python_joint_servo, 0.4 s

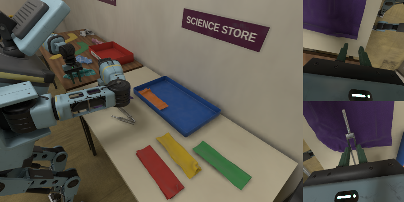R joints 115 16 -90 93 86 -87 -12, 497 -12 76, 0 4 -100, 100 -2 0, 22. L joints 136 60 -111 131 95 -72 -25, 388 224 100, -1 -15 -99, -100 6 1, 32. Torso joints 367. Base. Camera 105 -842 714, 53 58 -62, 75 -66 2
right.servo_j([2.012, 0.276, -1.570, 1.620, 1.499, -1.510, -0.203])
right.gripper.move(0.022)
left.servo_j([2.373, 1.052, -1.935, 2.288, 1.666, -1.260, -0.443])
left.gripper.move(0.032)
torso.move(0.367)
base.move(0.000, 0.000, 0.000)

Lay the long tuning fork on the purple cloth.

right.servo_j([2.005, 0.065, -1.599, 1.521, 1.484, -1.523, -0.100])
right.gripper.move(0.018)
left.servo_j([2.371, 1.051, -1.936, 2.288, 1.664, -1.258, -0.443])
